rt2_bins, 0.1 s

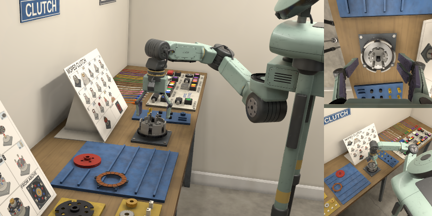R 616 98 918, 0 0 -100, 97 26 0, 98. Base. Camera -13 1371 1426, 40 -86 -32, -89 -44 6

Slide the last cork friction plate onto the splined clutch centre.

0 127 138 136 128 128 128 31 128 128 128
